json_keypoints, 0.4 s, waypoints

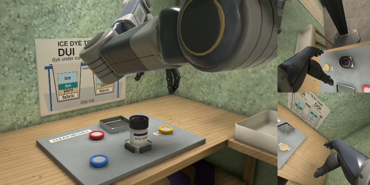R 485 -341 314, 0 0 -100, 100 0 0, 96, tips 15 -12 123, 21 106 124, 4 106 125, -13 107 122, -28 104 102. L 487 -55 215, 22 4 -97, 87 43 22, 96, tips 15 12 123, 21 -106 124, 4 -106 125, -13 -107 122, -28 -104 102. Base. Camera -96 501 398, 74 -62 -26, -64 -77 2
{"right": {"points": [485.2, -341.2, 433.7, 426.9, -341.0, 313.8, 542.9, -340.9, 313.6], "thumb": [14.9, -12.0, 123.1], "index": [21.1, 105.6, 124.2], "middle": [3.9, 106.3, 125.3], "ring": [-12.6, 106.7, 121.6], "little": [-28.2, 104.4, 102.2]}, "left": {"points": [460.5, -60.0, 332.1, 538.1, -29.6, 228.1, 436.8, -80.0, 202.5], "thumb": [15.1, 12.0, 123.1], "index": [21.1, -105.7, 124.2], "middle": [4.0, -106.2, 125.3], "ring": [-12.5, -106.9, 121.5], "little": [-28.1, -104.4, 102.2]}, "base": [0.0, 0.0, 0.000]}

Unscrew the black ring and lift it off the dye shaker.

{"right": {"points": [485.5, -341.3, 433.6, 427.3, -341.1, 313.7, 543.3, -341.1, 313.5]}, "left": {"points": [478.9, -13.5, 317.2, 539.8, 9.6, 200.9, 431.8, -32.1, 193.9]}, "base": [-0.3, 0.1, 0.000]}
